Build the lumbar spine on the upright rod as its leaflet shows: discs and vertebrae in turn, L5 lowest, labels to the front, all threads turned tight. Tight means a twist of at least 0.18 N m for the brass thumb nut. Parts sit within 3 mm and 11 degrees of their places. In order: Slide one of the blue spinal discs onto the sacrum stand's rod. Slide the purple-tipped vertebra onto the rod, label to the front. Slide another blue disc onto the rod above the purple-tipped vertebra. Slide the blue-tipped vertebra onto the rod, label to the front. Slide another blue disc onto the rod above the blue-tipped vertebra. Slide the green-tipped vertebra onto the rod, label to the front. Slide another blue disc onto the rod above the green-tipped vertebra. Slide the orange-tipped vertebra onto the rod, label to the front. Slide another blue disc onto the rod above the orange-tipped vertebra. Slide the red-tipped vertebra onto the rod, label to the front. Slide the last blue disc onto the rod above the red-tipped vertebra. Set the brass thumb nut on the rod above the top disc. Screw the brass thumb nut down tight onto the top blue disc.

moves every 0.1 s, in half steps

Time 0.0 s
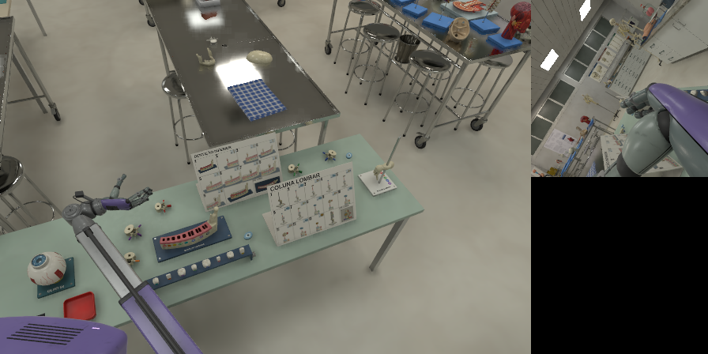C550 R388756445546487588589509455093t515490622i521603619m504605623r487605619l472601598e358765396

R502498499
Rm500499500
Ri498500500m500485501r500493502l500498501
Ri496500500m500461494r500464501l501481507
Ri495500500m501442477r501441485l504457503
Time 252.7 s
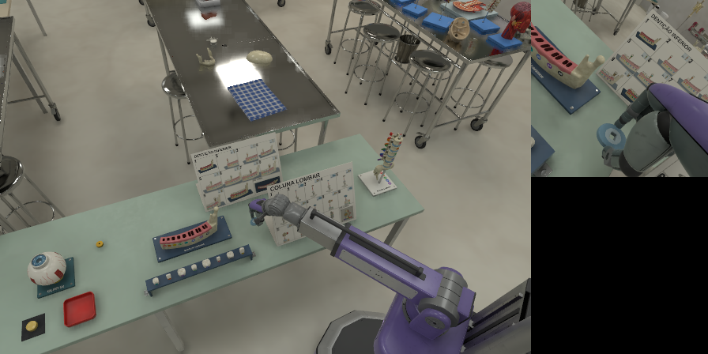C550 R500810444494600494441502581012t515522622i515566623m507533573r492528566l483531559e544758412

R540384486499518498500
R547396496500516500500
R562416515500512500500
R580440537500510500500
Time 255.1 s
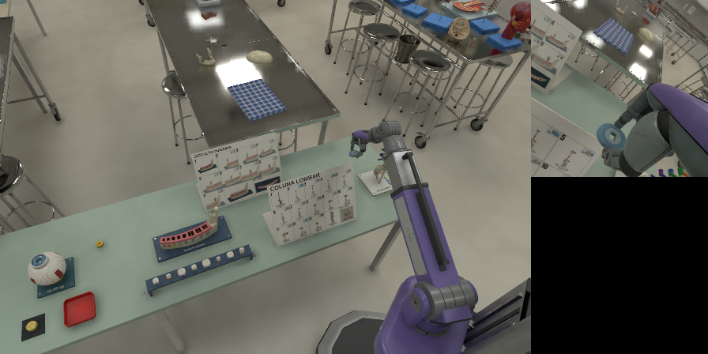C550 R607764504493600494465503593012t515522622i515566623m507533573r492528566l483531559e628722459

R605476567
R605476567502504499500
R604476565500504500500
R605474567502506499500
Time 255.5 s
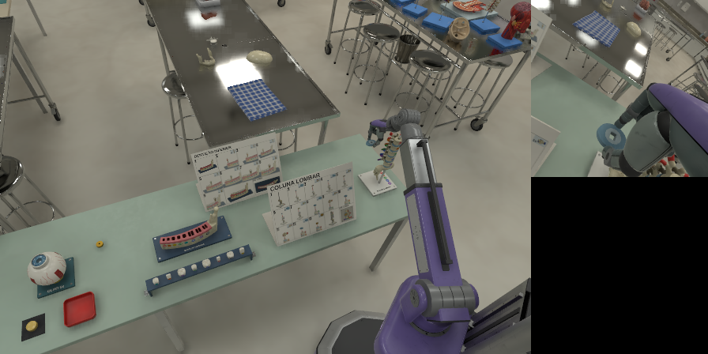C550 R627759516492600494467503594012t515522622i515566623m507533573r492528566l483531559e645718471

R604474565502506499500
R604476565
R604478565
R605482563
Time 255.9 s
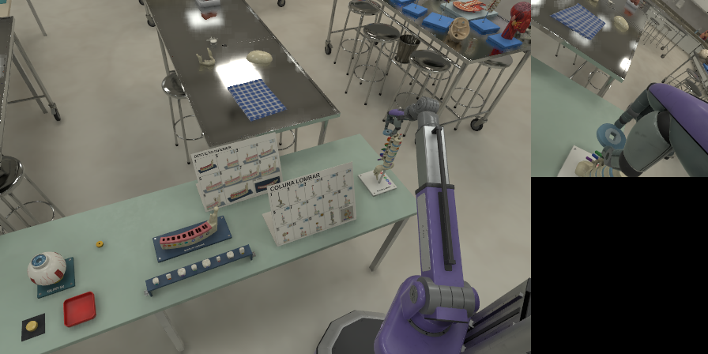C550 R648755529492600495469503595012t515522622i515566623m507533573r492528566l483531559e661713483

R605488558499498498500
R604496552500494500500
R589502541502492499500
R567504528502492499500
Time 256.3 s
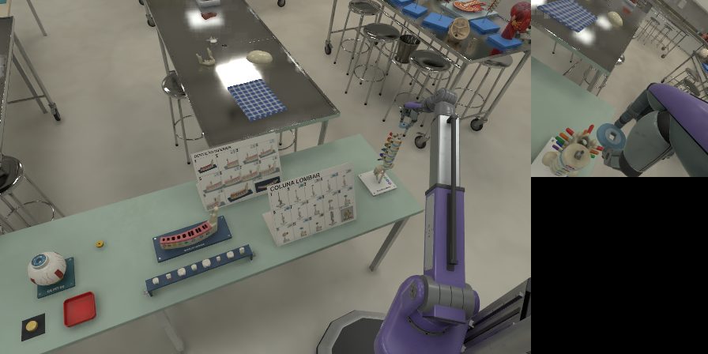C550 R667754539492600494466503594012t515522622i515566623m507533573r492528566l483531559e679712494

R539502514
R516500505
hold
Rt502509498m500500499r500501498
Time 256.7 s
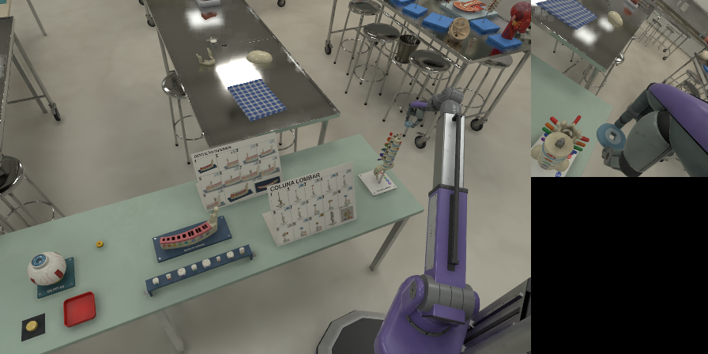C550 R672755542493600494464503593012t515522622i515566623m507533573r492528566l483531559e684712497

hold
hold
hold
R498498496
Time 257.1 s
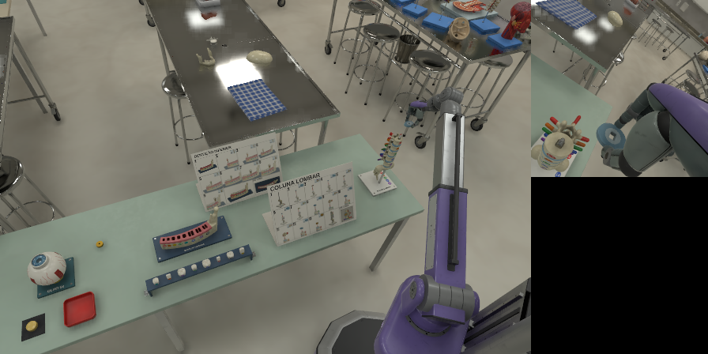C550 R672755542493600494465503593012t516522622i515566623m507533573r492529566l483531558e683712496

R496498497
R496498497
hold
hold
R492500489500498500500
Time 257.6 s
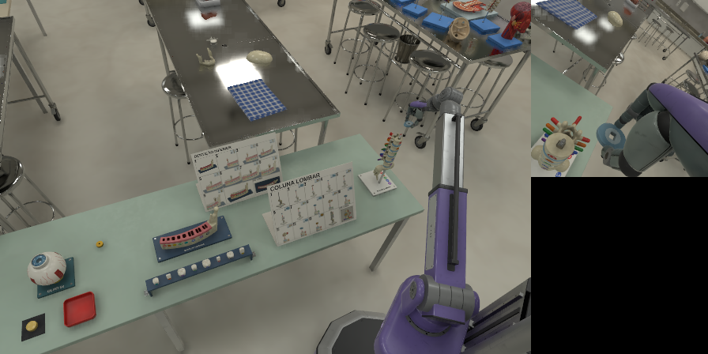C550 R672755541493600494465503593012t516522622i515566623m507533573r492529566l483531558e683712496

R482502478500496500500
R465504459500494500500
R457508448500492500500
R458512450500492500500
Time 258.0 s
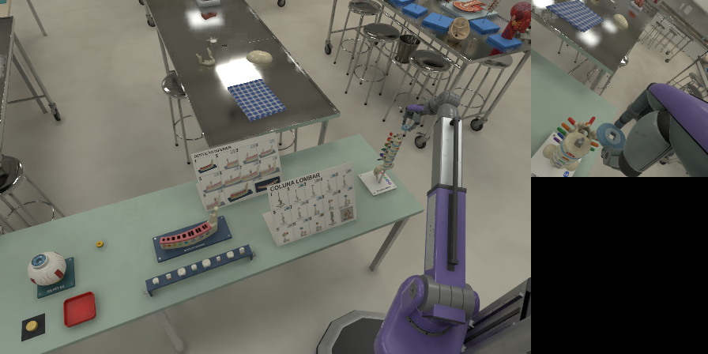C550 R667756535493600494461503592012t516522622i515566623m507533573r492529566l483531558e679714491

R465516459500494500500
R479514477
R490512489
hold
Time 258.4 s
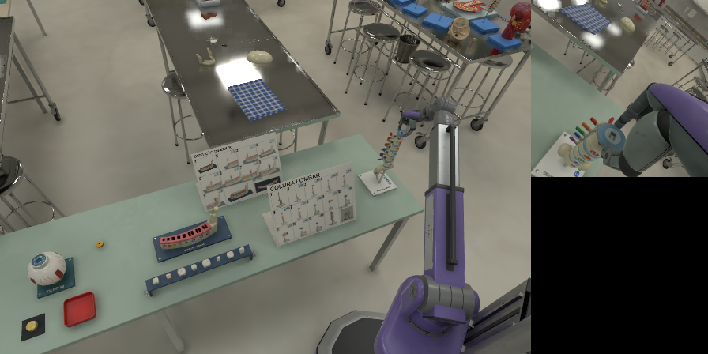C550 R662759530494600494459503591012t516522622i515566623m507533573r492529566l483531558e675716486

Rt500509498
hold
hold
R501500497
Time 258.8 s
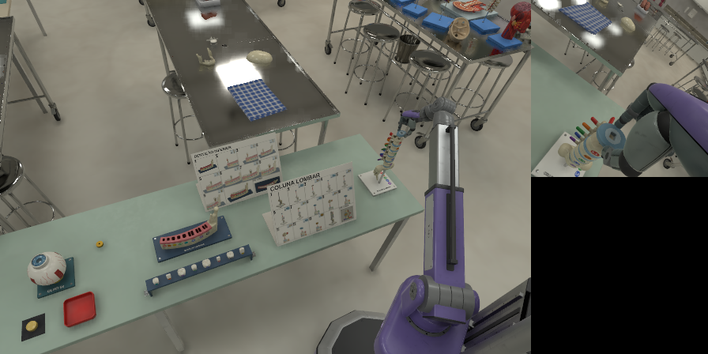C550 R662759530494600494459503591012t516522622i515566623m507533573r492529566l483531558e675717486

R501502497
R502508499
R500510500
R500514500
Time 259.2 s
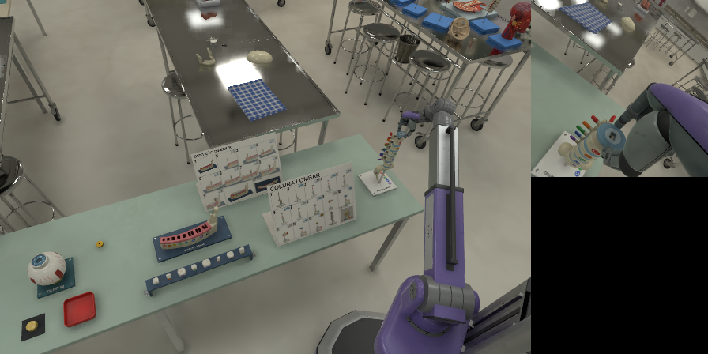C550 R662761530493600494459503591012t516522622i515566623m507533573r492529566l483531558e676718486

R499516498
R499520498
R499518498
R499514498
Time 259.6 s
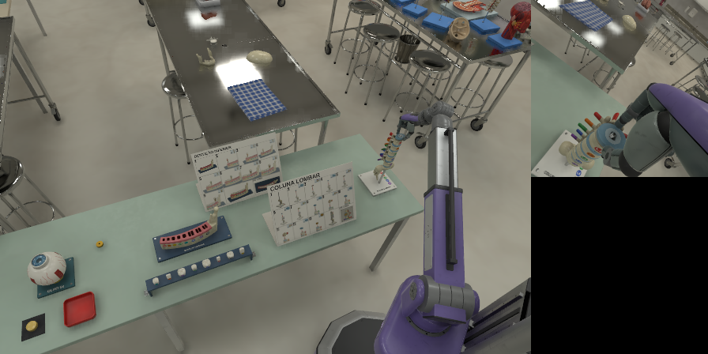C550 R662764530493600494459503591012t516522622i515566623m507533573r492529566l483531558e676721486

R499510498t500507498i501495499
R499506498t500502500i500498500r500500499
R499504498t500499500i500501500r500500501l500500501
Rr499500500l499500500
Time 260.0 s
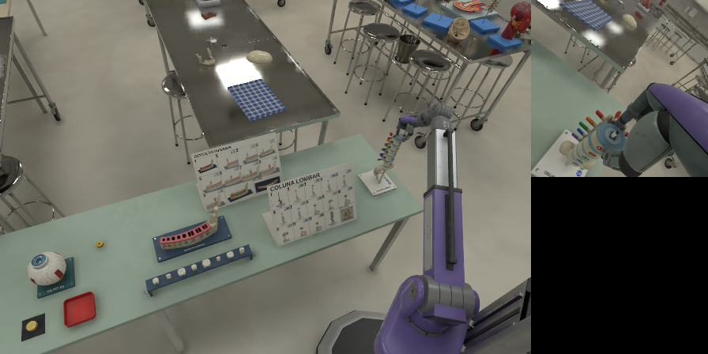C550 R662766530493600494459503591013t516521622i515566623m507533573r493529566l483531558e676723486

Rt500499500i500501500r500500499l500500499
Rt500499500i500501500r500500499l501500500
Rt500497500i500503500l501500500
Rt500494500i500510500m500501503r500500503l500500502
Rt500492500i500513500r500500505l500499506
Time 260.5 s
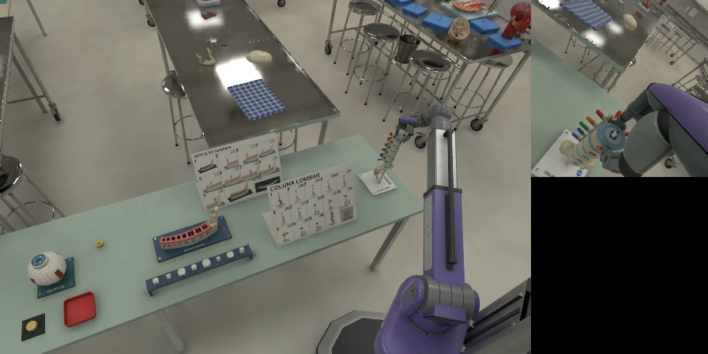C550 R662766530494600494459503591021t516517622i515573623m507533574r492529567l483531559e676723486

Rt500495500i500510500m500500508r499499506l500500505
Rm500501506r499500505l500501508
Rt499501500m500501504
R501492497t499502500m500501503r500501503l500501506
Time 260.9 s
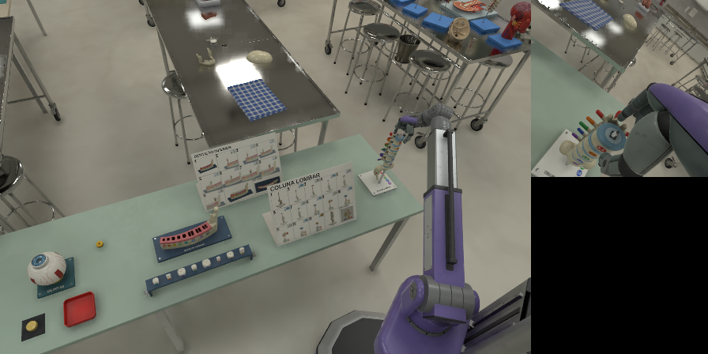C550 R662766530494600494459503591028t515514622i515580623m507534580r492529574l482531566e676723486

R502482499m500501503r500501502
R511466503m500501503r500501502l500501503
R521452509t500499500i500502500m500501503r500501502l500501502
R518452509500498500500t500495500i499504500m500501503r500501501l500501502
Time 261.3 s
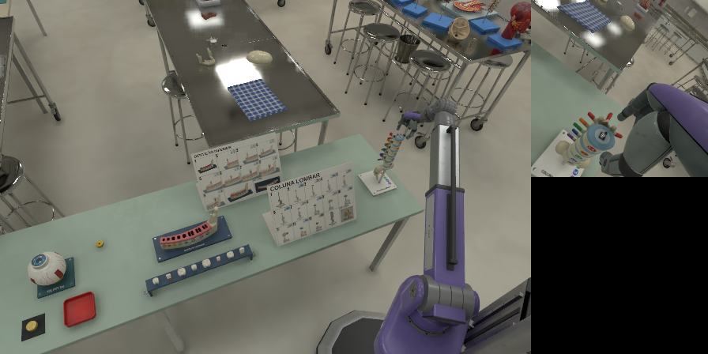C550 R665760531494600494459503591028t515515622i515581623m507535584r492531578l482532569e677718487

R500462500500496500500
R462482484502494499500i500502500m500501503
R423498468502492499500
R396514457502490499500
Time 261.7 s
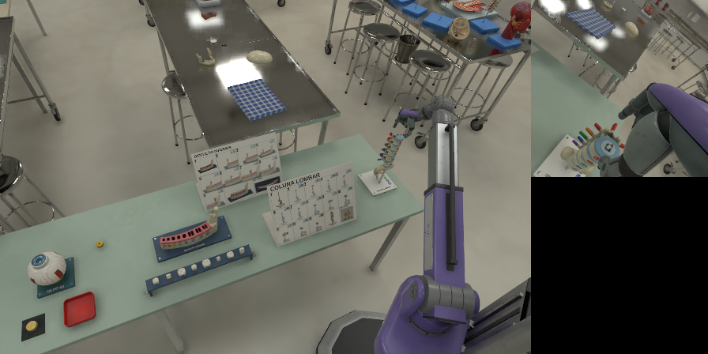C550 R659757529494600494456502590034t515510622i515584623m507536587r492531578l482532570e673715485

R386524454500490500500
R387536455500490500500
R388544459500492500500
R393548463502492499500
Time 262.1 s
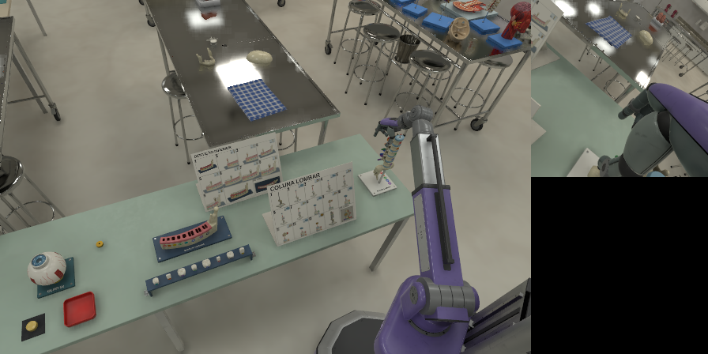C550 R635764520495600494450502587035t515510622i515584623m507536587r492531578l482532570e656721478

R397550466502492499500
R415542470500494500500
R439530478500496500500
R466516486
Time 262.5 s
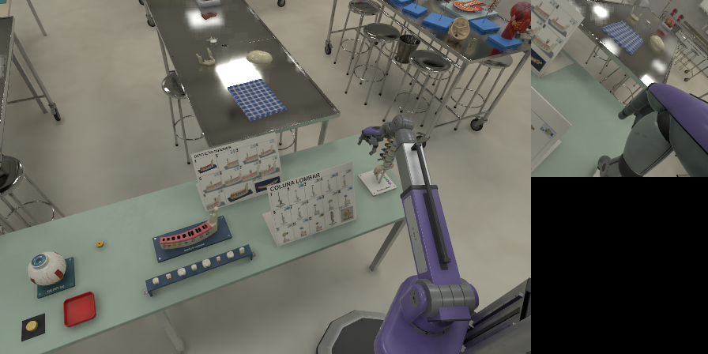C550 R620772516496600495447502585035t515510622i515584623m507536587r492531578l482532570e642728473

R486506494501498502500
hold
hold
hold
hold
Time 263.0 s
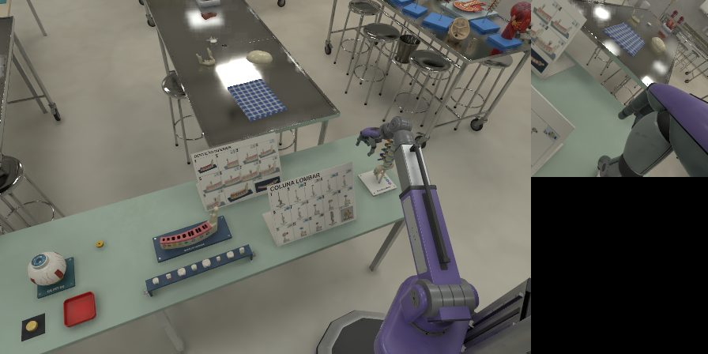C550 R619773515496600495446502584035t515510622i515584623m507536587r492531578l482532570e641729472

hold
R502498499
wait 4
B503503500
B508508500
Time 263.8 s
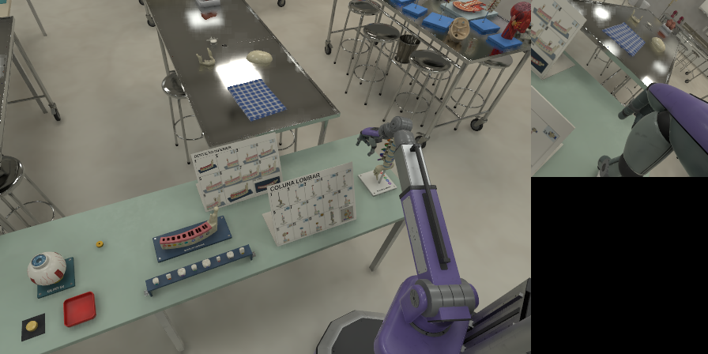C550 R619772515495600495446502584035t515510622i515584623m507536587r492531578l482532570e640729472

B514515500
B519521500
B525526500
B530530500
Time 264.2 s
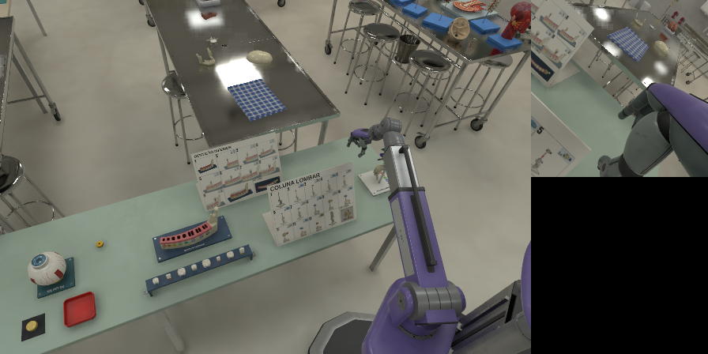C550 R606772513495600495446502584035t515510622i515584623m507536587r492531578l482532570e630729470

B535536500
B539541500
B542544501
B546548501
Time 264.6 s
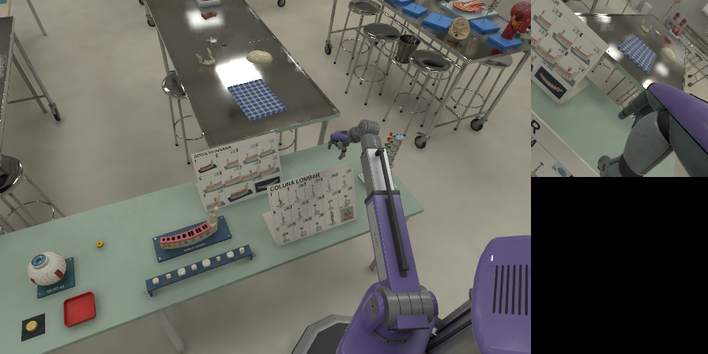C550 R582772508495600495446502584035t515510622i515584623m507536587r492531578l482532570e607729466

R497500499 B548550500
B550552500
B551553500
B552554500
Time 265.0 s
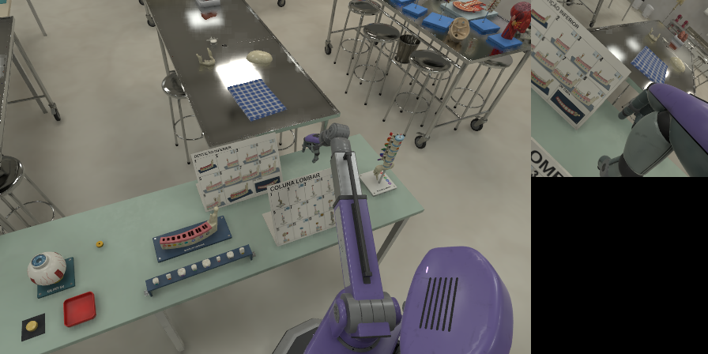C550 R553773503495600495446502584035t515510622i515584623m507536587r492531578l482532570e578729460

B552554500
B551554501
B549552501
B547549500
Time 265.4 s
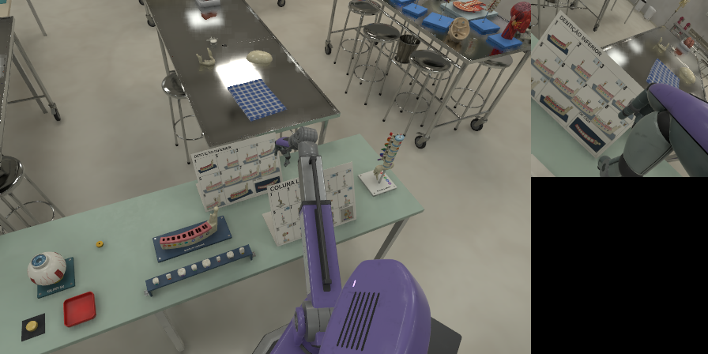C550 R522773497496600495446502584035t515510622i515584623m507536587r492531578l482532570e548729454

B545546500
B543544500
B538540500
B534536500
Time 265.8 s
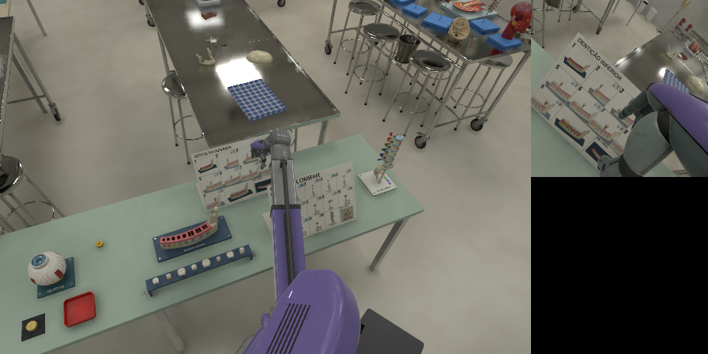C550 R498773492496600495446502584035t515510622i515584623m507536587r492531578l482532570e523729450

B529531500
B525525500
B519520500
B513514500
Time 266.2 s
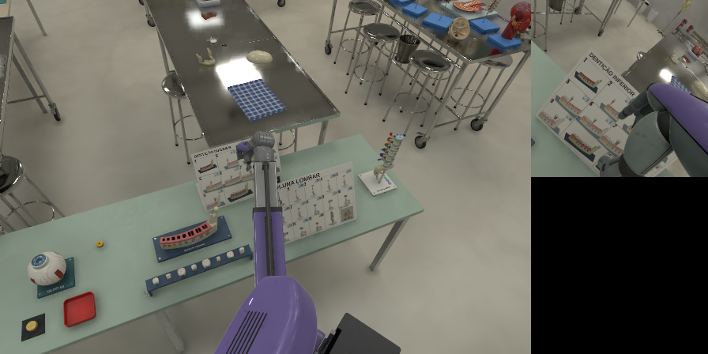C550 R486773490496600495446502584035t515510622i515584623m507536587r492531578l482532570e508729447

B507508500
hold
hold
hold
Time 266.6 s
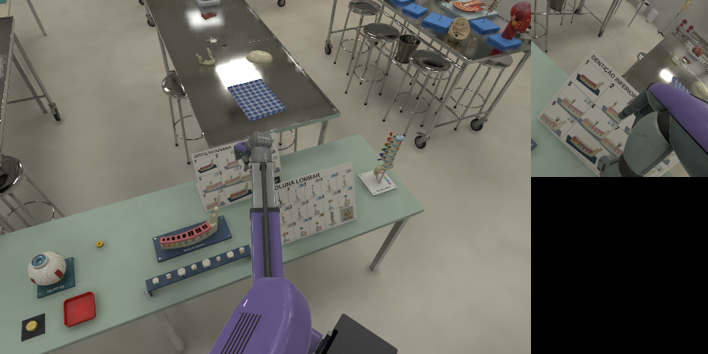C550 R483773489496600495446502584035t515510622i515584623m507536587r492531578l482532570e505729446

hold
hold
R486504494
R468510487500498500500
R441518477500494500500
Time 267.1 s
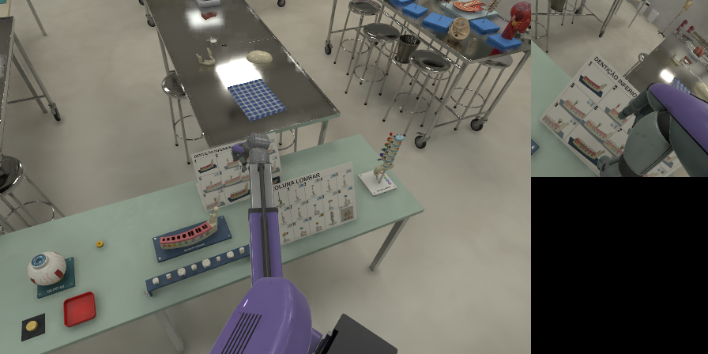C550 R481774488496600495446502584035t515510622i515584623m507536587r492531578l482532570e503730445

R416526469502492499500
R399532462502492499500
R390536458502492499500
R387538457500492500500
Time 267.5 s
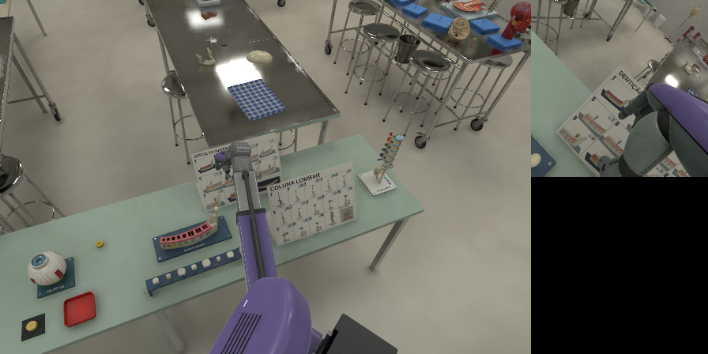C550 R461780481497600496441502581035t515510622i515584623m507536587r492531578l482532570e489735440

R388536459502490499500
R388538459502490499500
R388536459501490502500
R390536458501492502500
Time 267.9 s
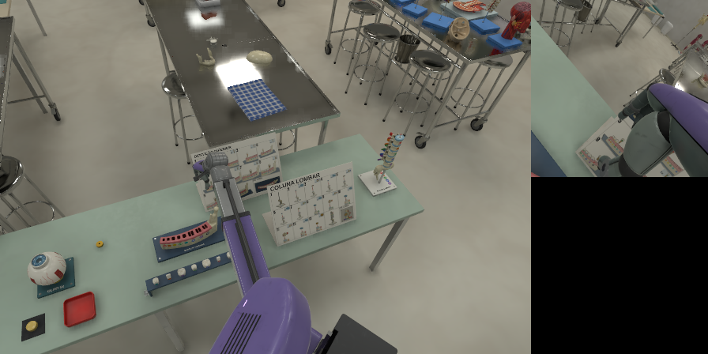C550 R440788474498600496436502577035t515510622i515584623m507536587r492531578l482532570e472741434

R390536458501492502500
R387536457502492499500
R390536458502492499500
R390536458500490500500
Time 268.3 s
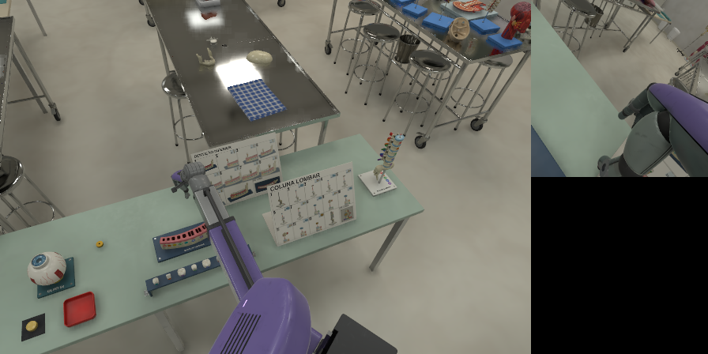C550 R418795466499600497432502573035t515510622i515584623m507536587r492531578l482532570e455747429

R388536459501490502500
R388536459501490502500
R391536460503492501500
R391536460501492502500
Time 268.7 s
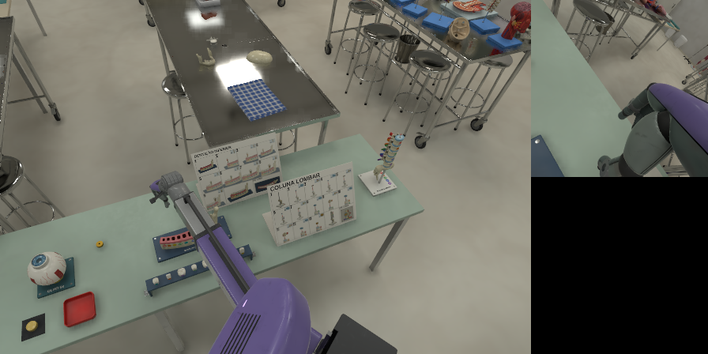C550 R399801460499600497428501570035t515510622i515584623m507536587r492531578l482532570e437753424

R391538460501492502500
R390536458501490502500
R390536458503490501500
R391536460502490499500
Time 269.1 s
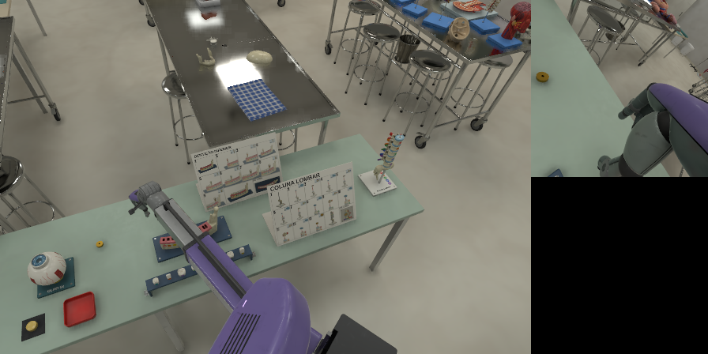C550 R376809451500600498424501565035t515510622i515584623m507536587r492531578l482532570e419759419

R391536460500492500500
R390536458501492502500
R390534458501492502500
R390536458503490501500
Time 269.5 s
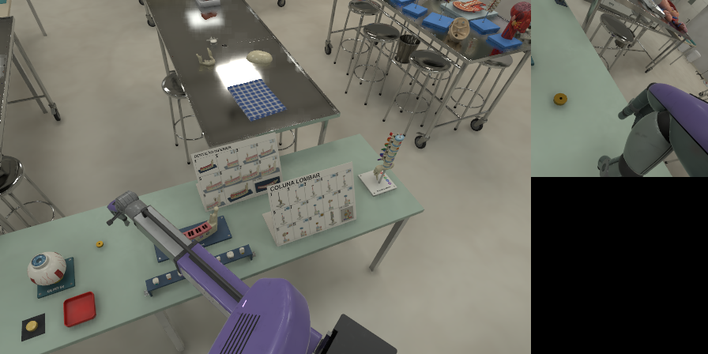C550 R354817444500600499420501560035t515510622i515584623m507536587r492531578l482532570e400765415

R394536461503490501500
R396534461501492502500
R403530465501492502500
R424524472
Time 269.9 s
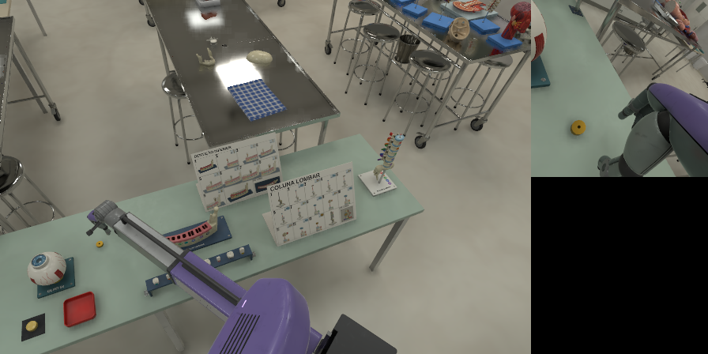C550 R336823437501600500417501556035t515510622i515584623m507536587r492531578l482532570e382772411

R451514480501496502500
R477506491
R494500497
hold
hold
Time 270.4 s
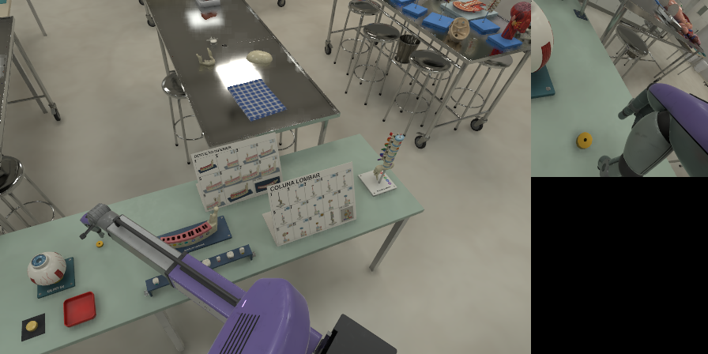C550 R330825435500600500416500555035t515510622i515584623m507536587r492531578l482532570e376774409

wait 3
R503498501
hold
hold
R500512500
R495530498500502500500
R488560495500506500500
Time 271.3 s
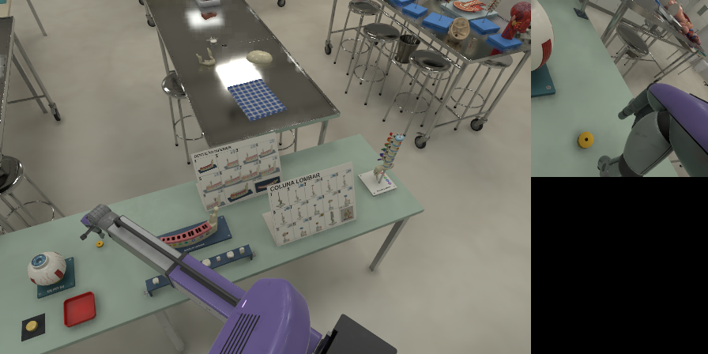C550 R329828435500600500417500555035t515510622i515584623m507536587r492531578l482532570e376776409

R485580492500508500500
R486586491500508500500
R490578494
R496560497
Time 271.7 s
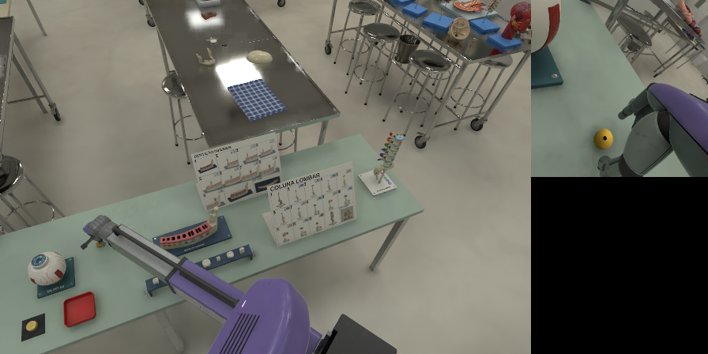C550 R326844434500600500419501559035t515510622i515584623m507536587r492531578l482532570e372789407

R499538498
R502522499
R502510499
hold
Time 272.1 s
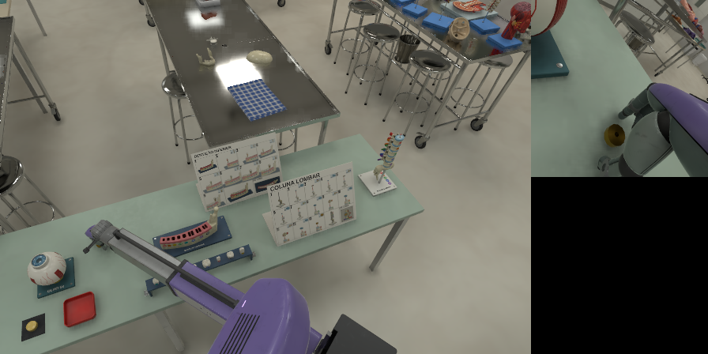C550 R326849434500600500419500559035t515510622i515584623m507536587r492531578l482532570e372795407

hold
hold
R503498501500502500500t500505500i499497500
R504496500t500506500i499496500
Ri500496500
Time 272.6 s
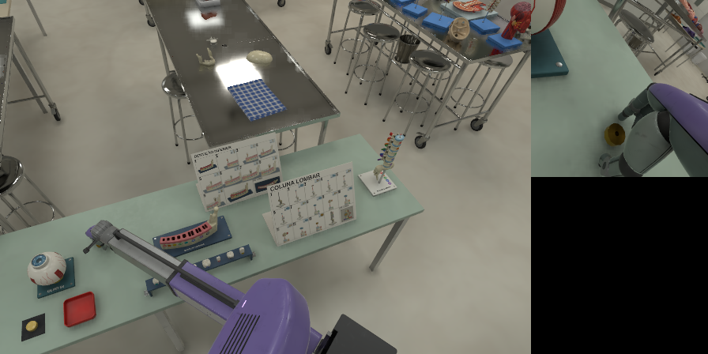C550 R326849434500600500420501560029t515514622i515581623m507536587r492531578l482532570e372795407

Rt500503500i500496500
Ri500496500
Ri500495500
Rt500501500i500495500
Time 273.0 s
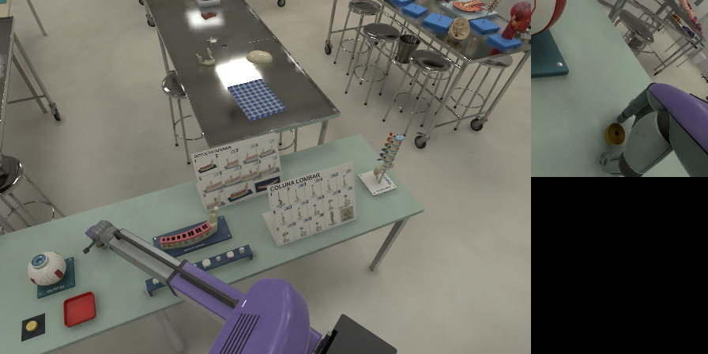C550 R326849433500600500420500560025t515516622i515576623m507536587r492531578l482532570e372795407

Rt500502500i500495500
Rt500503500i500494500
Rt500503500i500494500
Rt500503500i500494500
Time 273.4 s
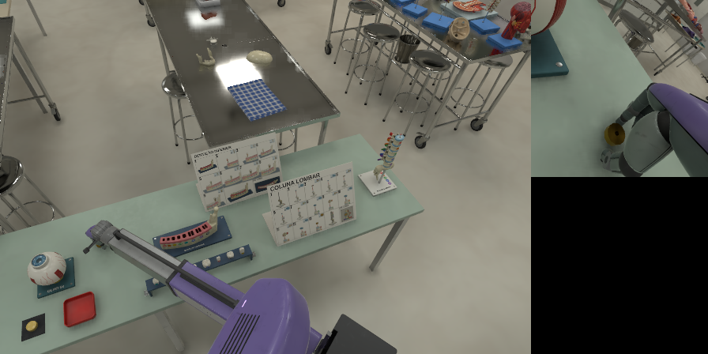C550 R326849433500600500420500560019t515519622i515569623m507536587r492531578l482532570e372795407

Rt500505500i500494500
Rt500505499i501494499
Rt500506499i501494499
Rt500505500
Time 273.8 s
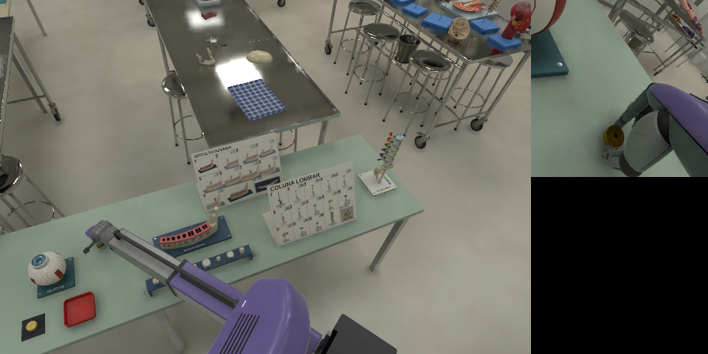C550 R326849433500600500420500560012t515523622i516564622m507536587r492531578l482532570e372795407

Rt500504499i500499500m500500499
Rt501508498i501495499m500499497r500499497l501499498
Rt501512497i501490498m500498496r500499496l501499496
Ri501488497m500498496r500499496l502499496
